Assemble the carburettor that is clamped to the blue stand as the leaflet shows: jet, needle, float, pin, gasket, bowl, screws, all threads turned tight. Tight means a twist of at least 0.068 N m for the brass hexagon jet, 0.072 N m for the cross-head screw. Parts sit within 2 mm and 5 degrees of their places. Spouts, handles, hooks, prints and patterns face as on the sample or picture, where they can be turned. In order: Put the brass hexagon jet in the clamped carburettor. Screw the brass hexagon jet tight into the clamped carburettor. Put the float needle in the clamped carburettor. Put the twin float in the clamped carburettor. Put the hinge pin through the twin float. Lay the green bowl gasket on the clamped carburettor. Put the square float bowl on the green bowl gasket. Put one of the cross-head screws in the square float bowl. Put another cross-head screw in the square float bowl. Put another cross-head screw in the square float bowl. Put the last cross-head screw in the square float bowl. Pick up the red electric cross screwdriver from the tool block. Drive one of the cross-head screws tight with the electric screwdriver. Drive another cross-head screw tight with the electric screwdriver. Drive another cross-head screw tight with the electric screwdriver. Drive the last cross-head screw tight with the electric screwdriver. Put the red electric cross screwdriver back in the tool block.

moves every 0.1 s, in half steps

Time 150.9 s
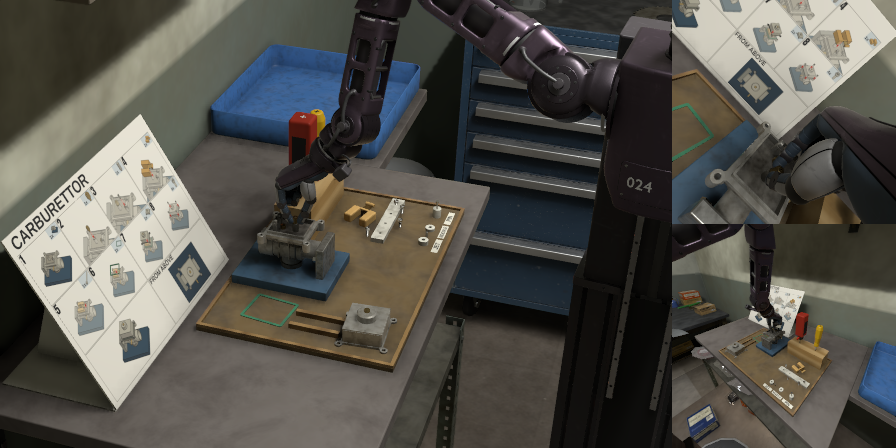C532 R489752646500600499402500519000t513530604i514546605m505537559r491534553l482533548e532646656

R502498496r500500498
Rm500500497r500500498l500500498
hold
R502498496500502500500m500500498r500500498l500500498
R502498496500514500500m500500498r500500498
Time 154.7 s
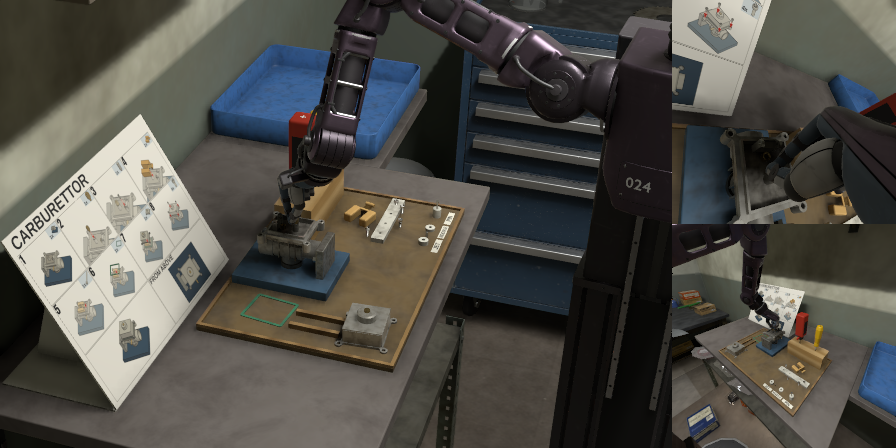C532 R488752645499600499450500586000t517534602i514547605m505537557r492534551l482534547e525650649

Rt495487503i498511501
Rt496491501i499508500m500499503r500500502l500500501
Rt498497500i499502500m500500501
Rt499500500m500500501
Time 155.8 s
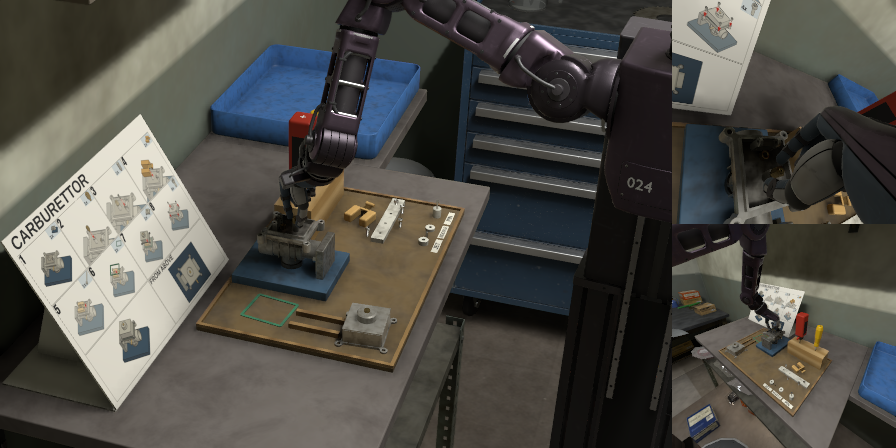C532 R488752646500600499449500586009t512524604i512555606m506537562r492534556l482533550e525650649

R504500495511470492500t501500500i500498500m499500500r500499500l500499500
R504500495513462488500t500501500i499502500
R502500496513460488500t500499501i499504501m500500501l500500501
R502500496513460488500
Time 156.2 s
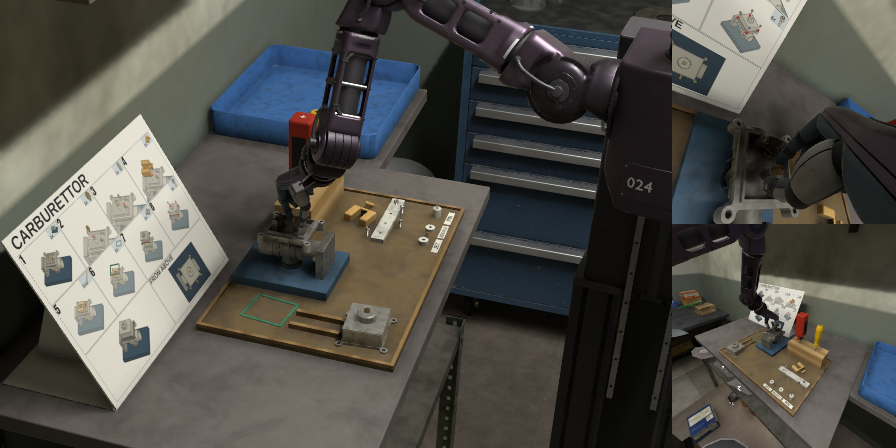C532 R489752645506600508432498573007t513526604i513553606m505537562r492533556l482532550e525649648

R502500496514460489500
R502500496513462490500
R502500496514462492500
R502500496514462492500
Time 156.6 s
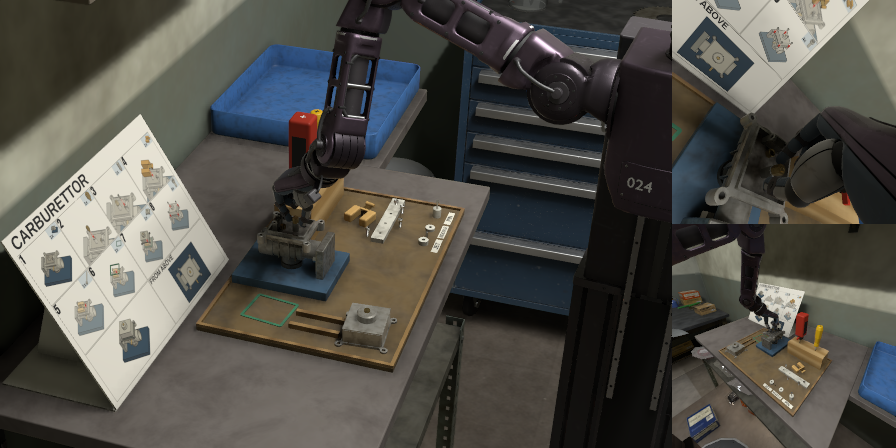C532 R489752645509598519415498552007t513525605i512554606m505537563r492533556l482533551e524649647

R502500496517460492500
R502500496517460492500
R504500495516462495500
R504500495518462497500
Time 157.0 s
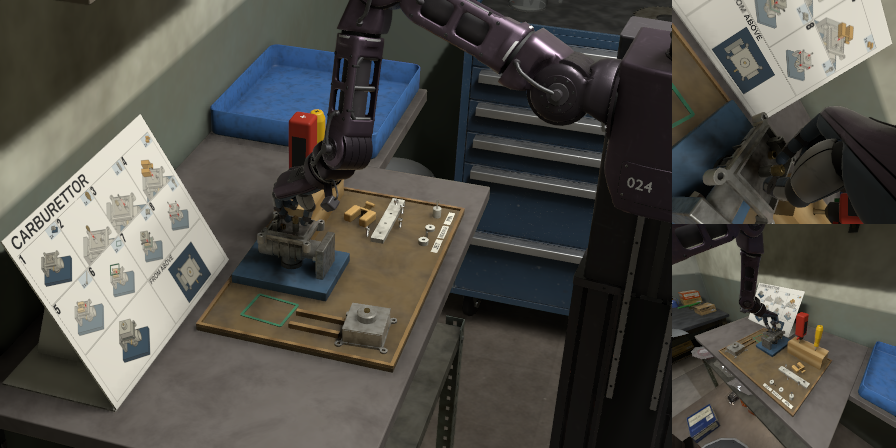C532 R489752645507595532404498528007t513526605i512554606m505537563r492533556l482533551e524648646

R504500495518462497500
R504502495519460498500
R504502495517462500500
R505500496517462500500
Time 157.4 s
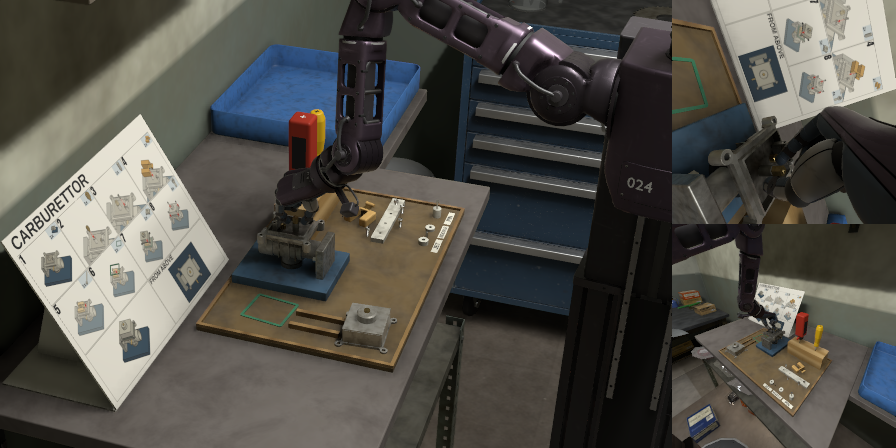C532 R489753645499590544400498502007t513526605i512554606m505537563r492533556l482533551e523649645

R505500496518462501500
R505500496518460504500
R506502495516460505500
R505500496516462505500
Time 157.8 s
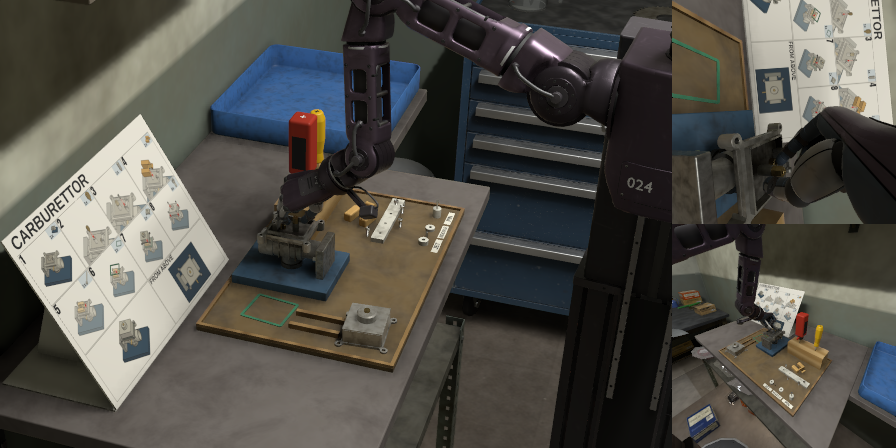C532 R489752645485584552403498475007t513526605i512554606m505537563r492533556l482533551e522650644

R506502498516462505500
R506500498518460507500
R507500500516460508500
R506500498514462509500
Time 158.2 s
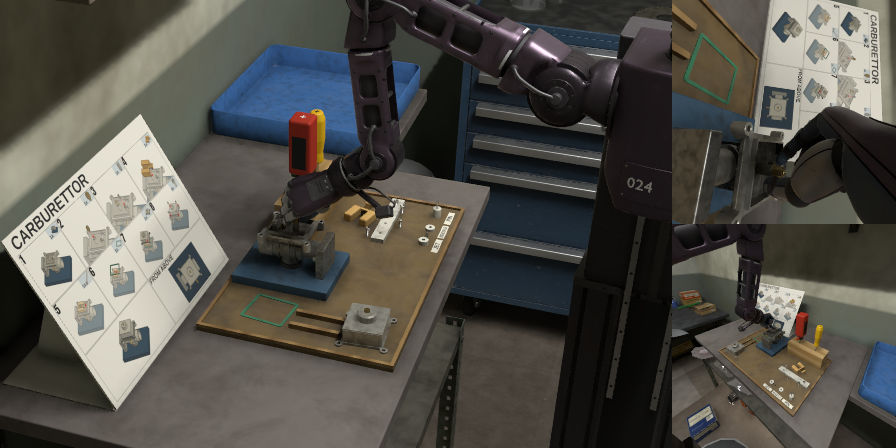C532 R489753645470578555412498453007t513526605i512554606m505537563r492533556l482533551e521652644

R506502498514462509500
R506502498516462508500
R504502499513466508500
R504500499509478506500
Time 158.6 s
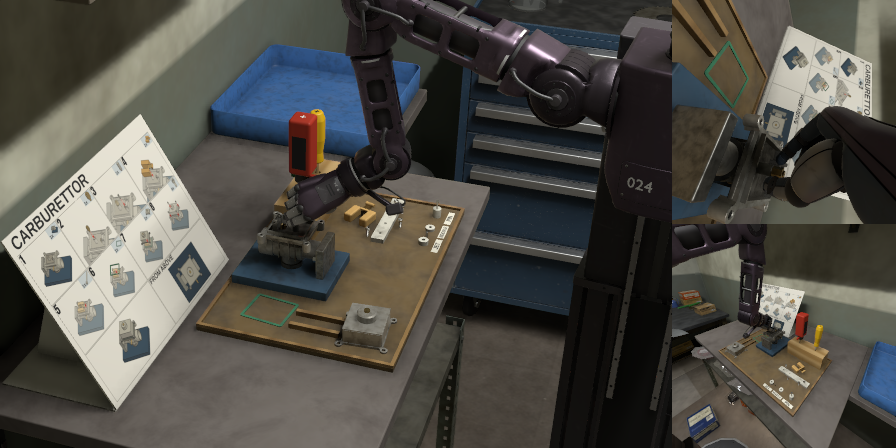C532 R490753645450570551428499430007t513526605i512554606m505537563r492533556l482533551e520655644

hold
hold
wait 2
R499500498
hold
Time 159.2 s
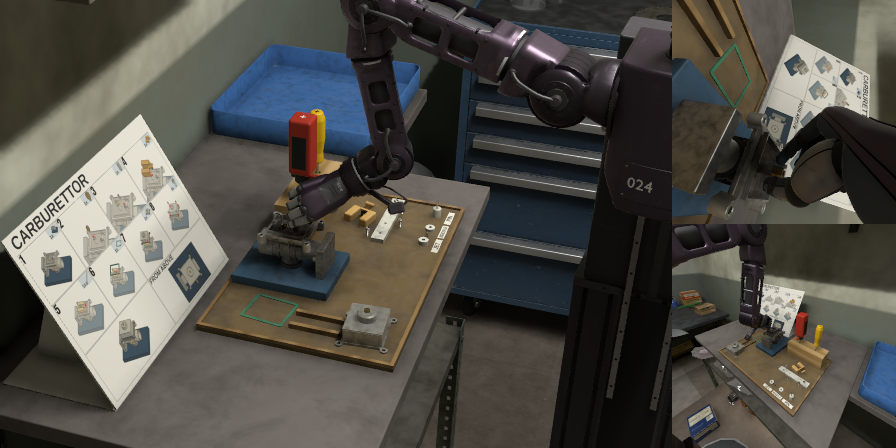C532 R490753645447568550431500427007t513526605i512554606m505537563r492533556l482533551e520655644

hold
hold
Rt500506500i501494500
hold
Rt500506500i501493500
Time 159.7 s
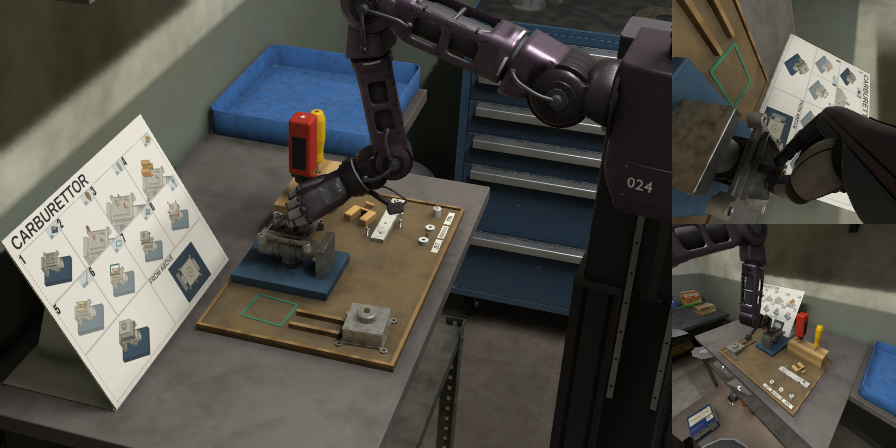C532 R489753645447568550431500428002t513529605i513550606m505537563r492533556l482533551e520655644

Rt500501500i501493500
Rt500504499
Rt501512496i502488495m500500498r500501498l500500498
Rt502520492i503482491m500500497r500500497
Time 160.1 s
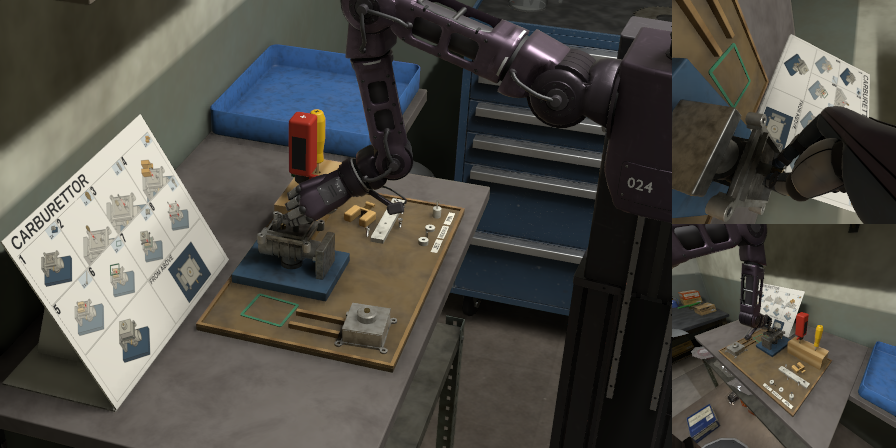C532 R489753645447568550431500428000t513529605i514547607m505537563r492533556l482533550e520655644

Rt502523490i504479489l501500498
Rt502523490i504478489m500500497r500500498l501500498
Ri503478490m500500497r500500498
Rr500500498l500500498
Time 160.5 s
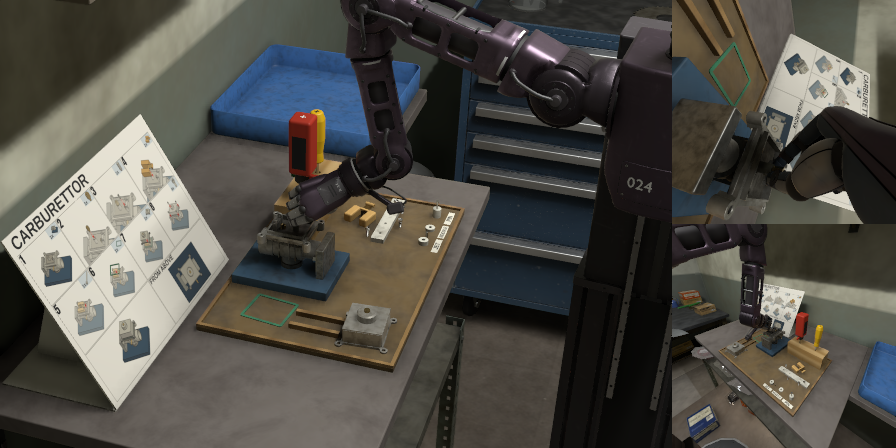C532 R489753645447568550431500428000t513531604i513547606m505537559r492534552l483533547e520655644

R502498496500502500500t502522491m500500497r500500498l500500498
R500498497500510500500
R499498496500520500500m500500497r500500498l500501498
R499498496500528500500
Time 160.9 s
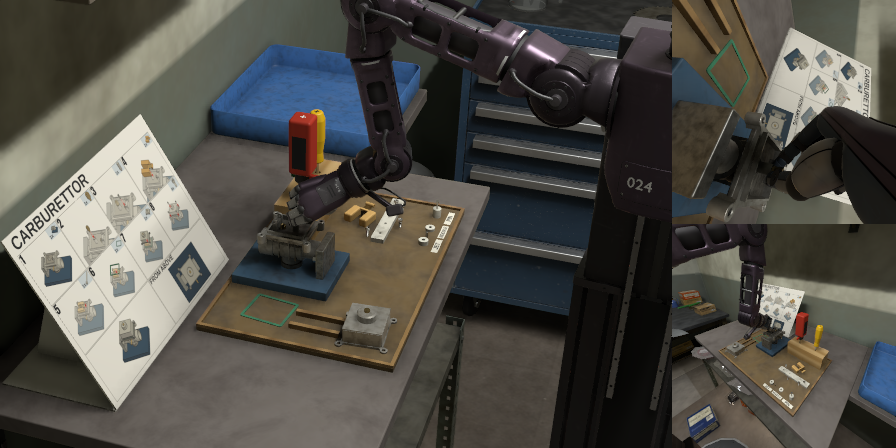C532 R489753645450568553427500432000t513531605i513547606m505537556r492533550l482533545e520655644

R499500496500528500500
R499498496500528500500m500501498r500501498l500501498
R499498496500528500500
R500498497500530500500
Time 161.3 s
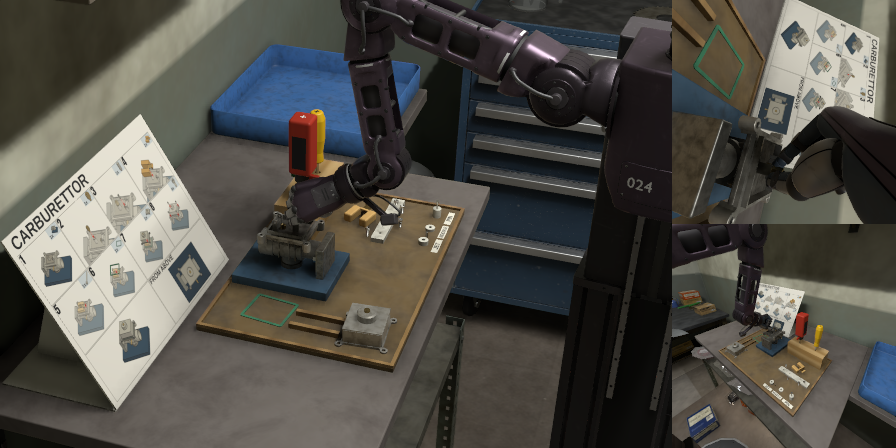C532 R489753645461569562415500447000t512530605i514546606m505538553r492534548l482535543e520656644

R500498497500528500500
R500498497500518500500t505523490r499501499
hold
hold
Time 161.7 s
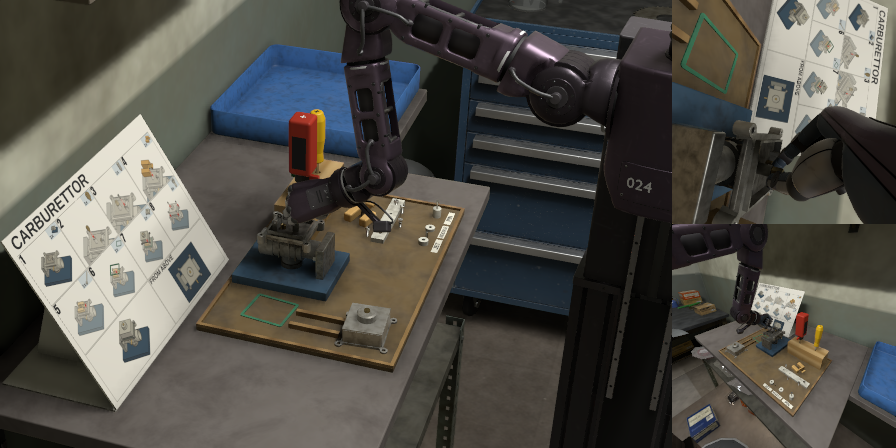C532 R489753644469569566409499458000t511530605i514546606m505538553r491535547l482535543e520657644

R504500499
hold
R503500498502506499500
R502498499502512499500
R500498497500518500500i504480491r500501500
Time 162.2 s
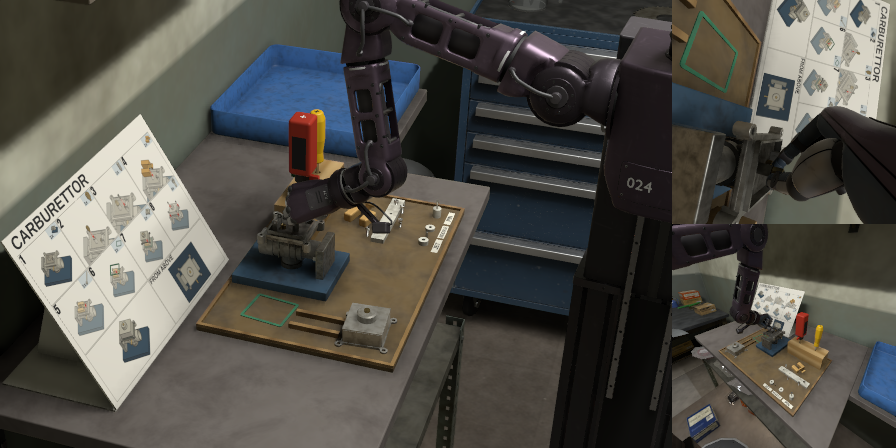C532 R489753644472568567408500461000t511530605i514546606m505538553r491535547l482535543e520657644

R499498498500520500500
R500500500500518500500
hold
Rt500517492i504480490
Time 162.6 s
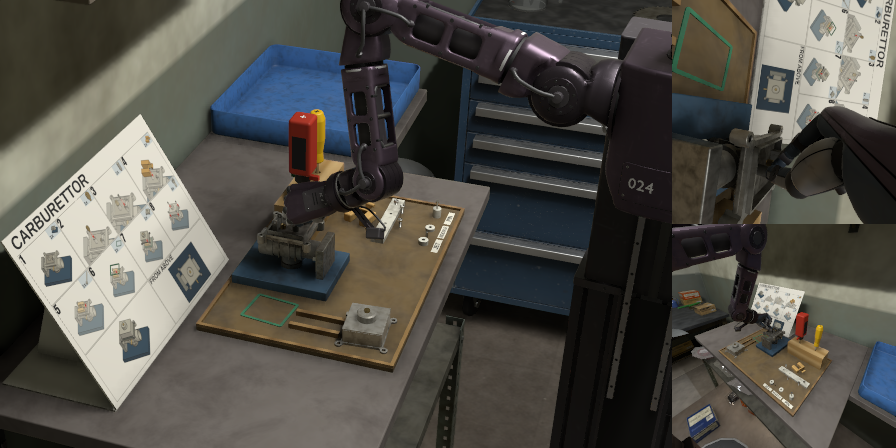C532 R489753644479569570404500471000t516535603i514545606m505538553r491536547l482535543e520658644

hold
hold
R501500502
hold
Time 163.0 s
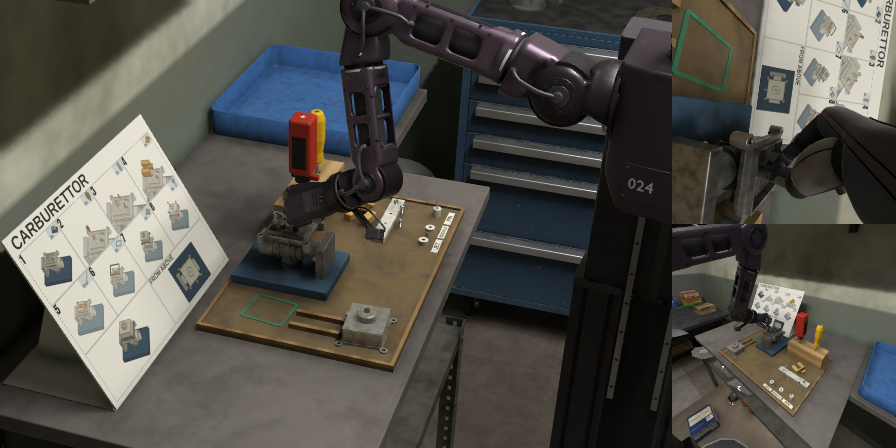C532 R489753643479569570404500472000t516536603i514542605m505538553r491536547l482535543e520658644

hold
Rt499516493i503484492
Ri503483491
Rt499513494i503486493m500500501r500500501l500500501
Rt498501498i501498498m500499504r500500503l500500502
Rt497491501i499509501m500497506r500498507l501498506
Rt497488501i499512501m500499505r500499504l500499504
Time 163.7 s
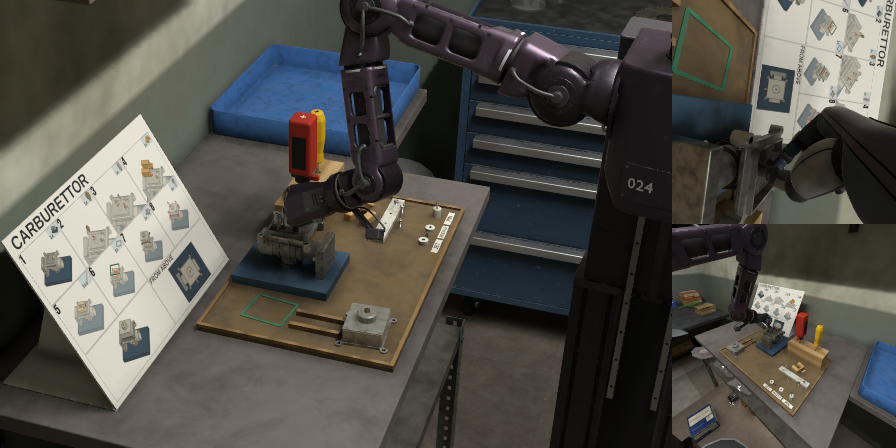C532 R489753643479569570404500472000t515534603i514544604m505537556r491535550l482534545e520658644

hold
Ri499506501m500500502r500500502l500500501
Ri499502500m500500502l500500501
hold
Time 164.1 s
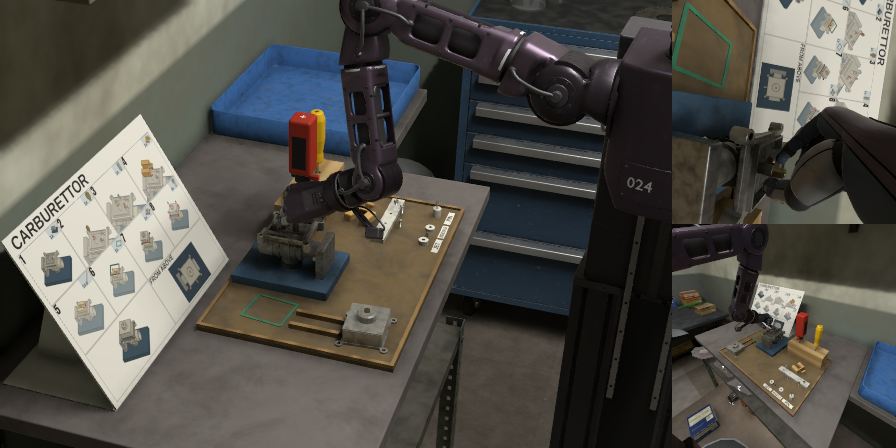C532 R489753644479569570404500472009t513524604i513555606m506536560r491534554l481533548e520658644

Rt500500501m500500502r500500502l501500501
hold
Rt500501500
Rm500501501l500500501
hold
R502498499500496500500t500501500i500499500
R502498503500484500500t500509498i501491498m500500499r500500499l500500499
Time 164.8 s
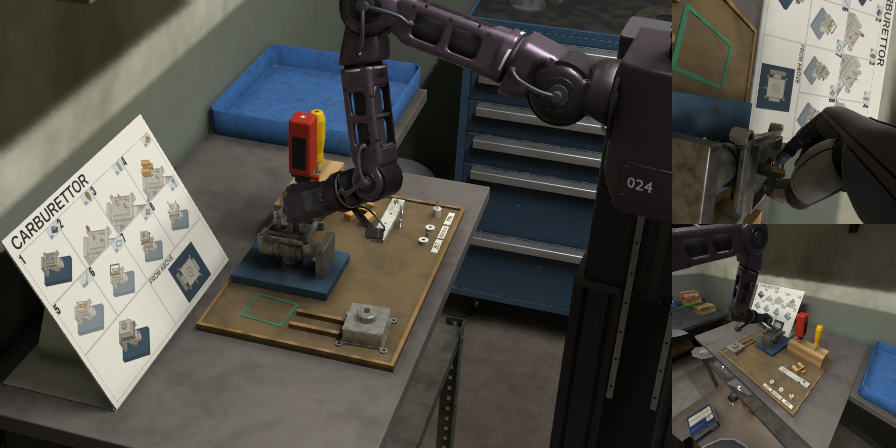C532 R489753644479569569404500471008t513525604i513555605m506537562r491534556l482533550e520658644

R503498508501470502500t500502500i501498500m499500500l500499500
R505498506503462500500t500499500i500501500r500499500
R505498504502460499500t499496501i499504501
R504500502500460500500
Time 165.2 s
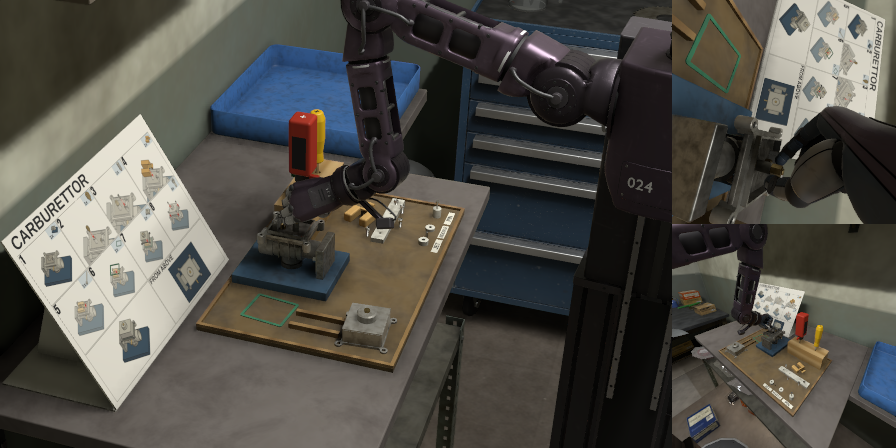C532 R489752645464568564413500450006t513526604i513553605m505537562r492533555l482532550e520656644

R506500501500462500500t500499500
R506500501500462500500
R506498501500466500500
R503498500500480500500
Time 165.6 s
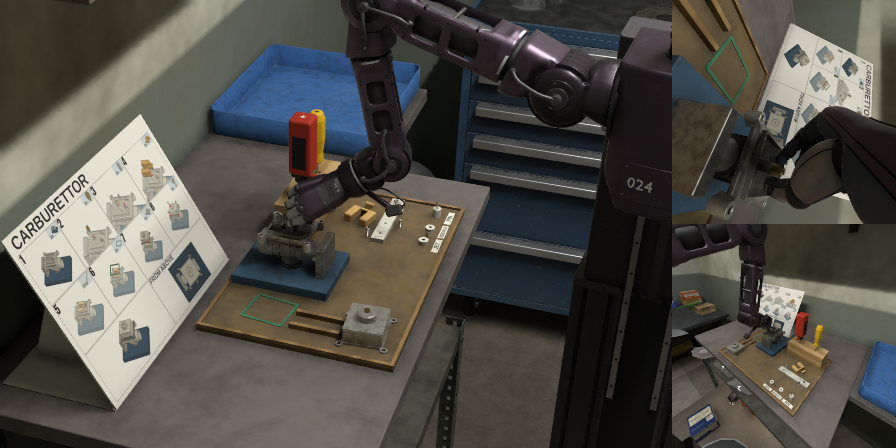C532 R489753645451568554427500432007t513525604i513554605m505537563r492533556l482532550e520655644

R502500499500492500500
R502500499
hold
hold
R502498496
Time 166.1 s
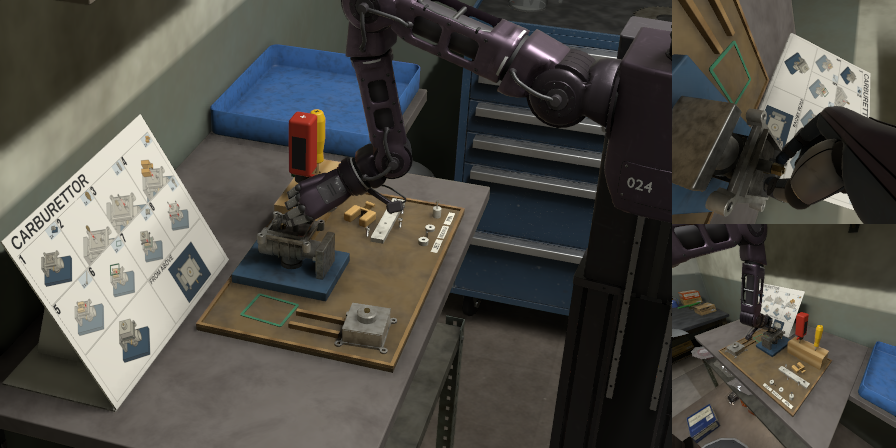C532 R489753645447568551431500428007t513525604i513554605m505537563r491533556l482532550e520655644

hold
hold
R502500496
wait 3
Rt500504500i501496500
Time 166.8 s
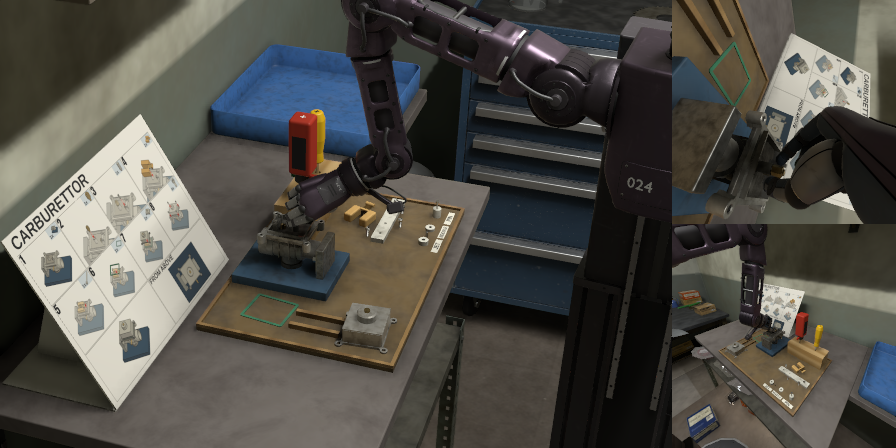C532 R489753645447568551431500428007t513525604i513554606m505537563r492533556l482532550e520655644

hold
Ri501495500
Rt500503500i500496500
Rt500503500i500495500
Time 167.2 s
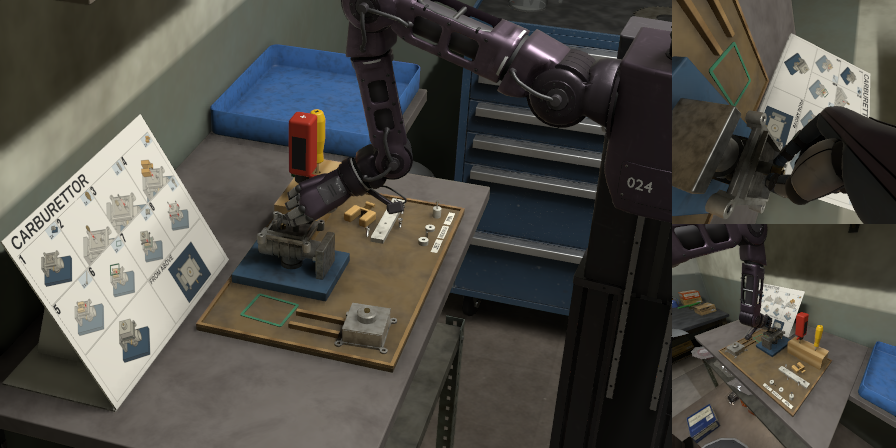C532 R489753645447568551431500428001t513529604i513549606m505537562r491533556l482532550e520655644

Rt500503500i499500500
Rt500507498i501491497m501500499r500501499
Rt502517493i504480491m501500497r500500498l501501498
Rt503526487i506471484r500500497
Rt503526487i506472484m500500497
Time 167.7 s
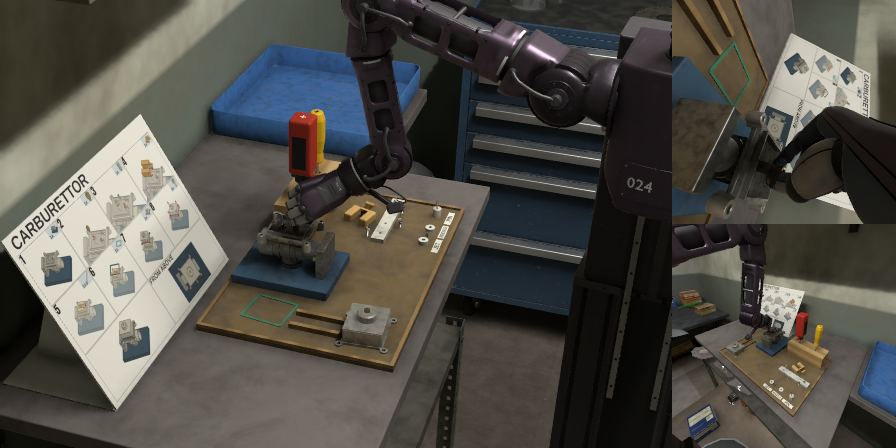C532 R489753645447568551431500428000t513531604i513547605m506537560r492534553l482533548e520655644

Rt503527487i506471484m500500497r500500498l501500498
Rt503526487r500500498
Rm500500497r500500498l500500498
hold
Ri506472484m500500498r500500498l500500498
Rm500500498r500500498
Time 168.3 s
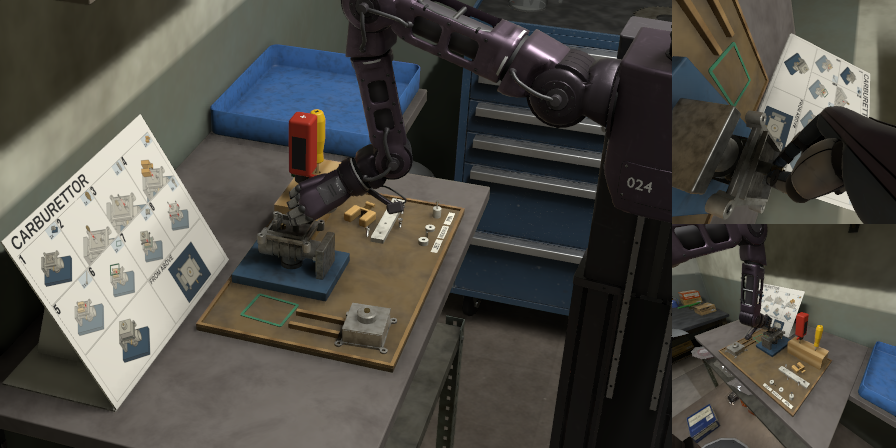C532 R489753645447568551431500428000t513531604i513547606m506537555r492533550l482533545e520655644

R502498499500506500500
R500498497500516500500m500500498r500501498l500501498
R500498497500522500500
R500500497500526500500
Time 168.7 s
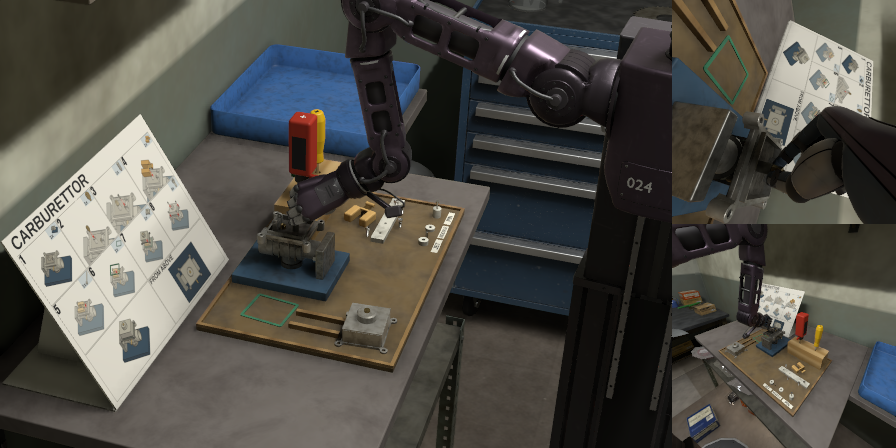C532 R489753645453568556424500435000t513531604i514547606m506537554r492534548l482534543e520655644

R500500497500526500500
R500498497500526500500
R500498497502524499500t504527486m500501499r500501499l500501500
R500498497502524499500
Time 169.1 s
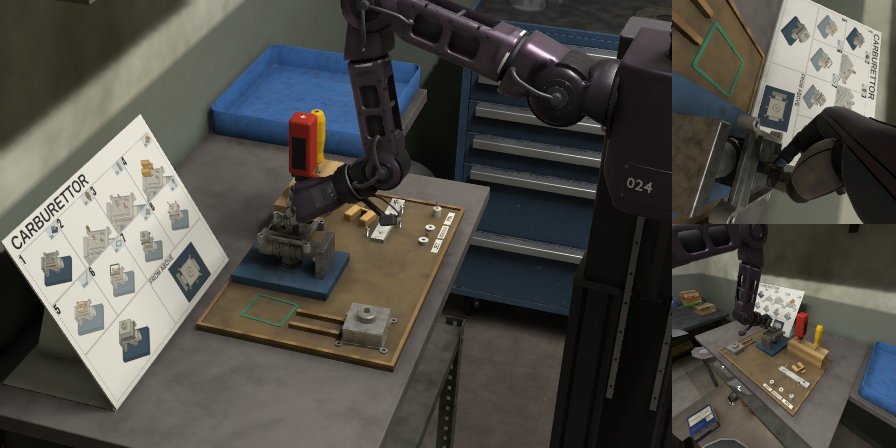C532 R489753645463568563414500449000t512531604i514546605m506538553r492535547l482535543e520656644

R500498497500524500500
R500498497501526502500
R502498499501520502500
hold
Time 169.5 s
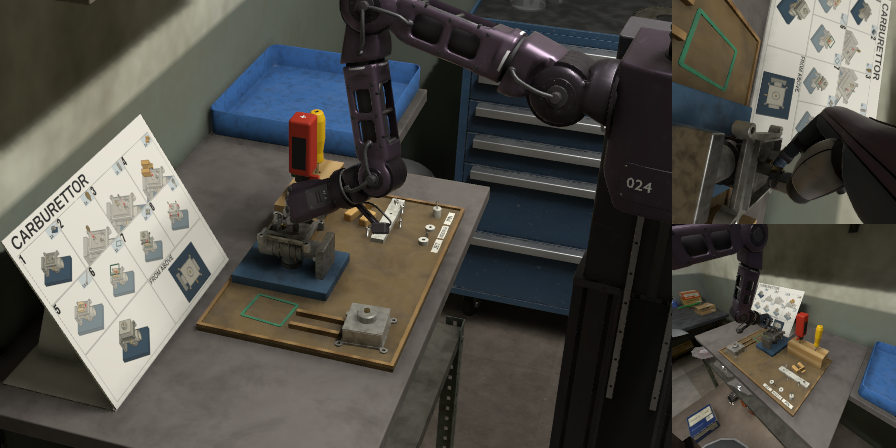C532 R489753645472568568408500462000t511531604i514546605m506538553r492535547l482535543e520657644

hold
Rt506526488i505475487r500501500
Rt502512496i502488496
Rt500499500i500501500r500499500
Rt500498500i500502500r500499500
Rt500496500i499504500
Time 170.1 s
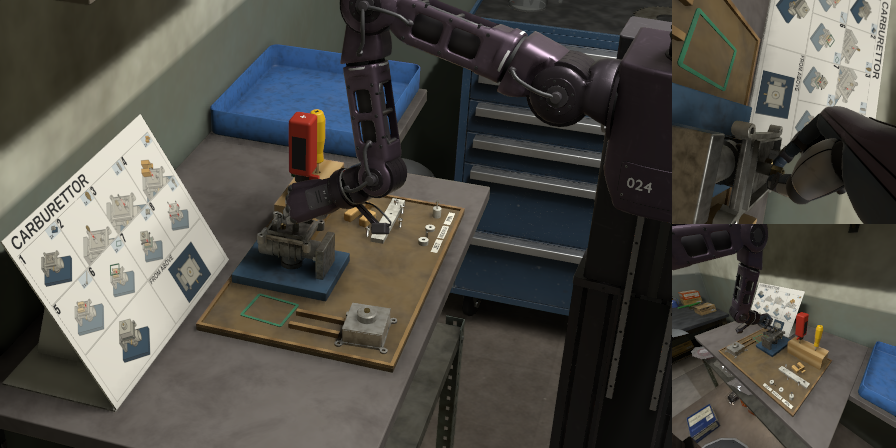C532 R489752645472568568407500462002t511529604i514548606m506538553r492535547l482535543e520657644

Rt501495500i499505499m500500502r500500502l500500501
Rt501496500i499505499m500499506r500499505l500498504
Rt501498500m500499504r500499504l500499503
Rt501500500i500502500m500499505l501498504
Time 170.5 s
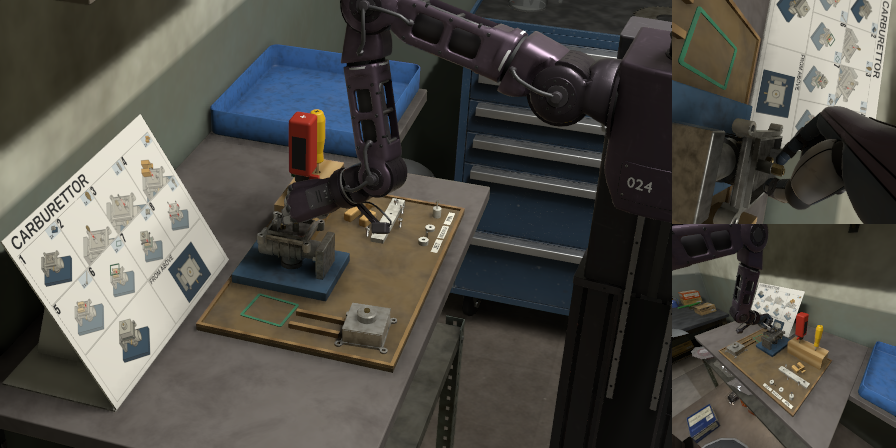C532 R489753645472568568407500462008t512525604i513553605m506537556r492534550l482534545e520657644

Rm500501503r500500502l501499503
Ri500499500l501499503
Rm499500502r500500502
Rr500500502
Rl500500501
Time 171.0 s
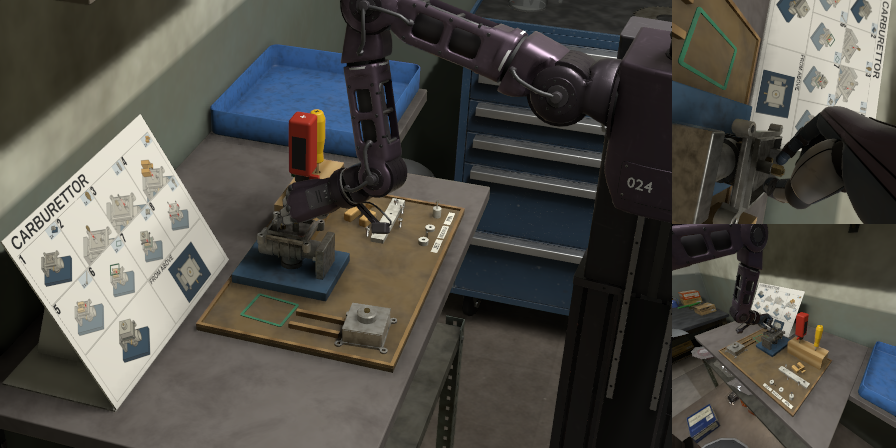C532 R489753645472568568407500462008t512525604i513553605m505537561r492534554l482533549e520657644

R500494497m500500501r500500502
R502480499m500500501
R506466501499496498500t500501500
R514462505498488494500t501509498i501492498r500500499l500500499
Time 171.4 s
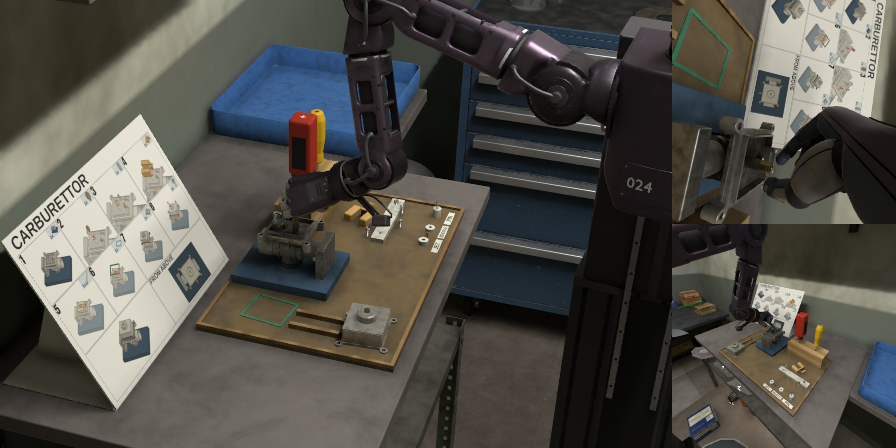C532 R490748645472569567408500461007t512525604i513553605m505537562r492534556l482533550e521654645

R526468511497480490500t500502500i500499500m500500501r499500500l500501500
R535472516496472485500t501512497i501490497m500500499r500500498l500500499
R542476519497468482500t500499500i500501500m500500501r500500501l500500501
R544482522496464481500t500496501i500503501
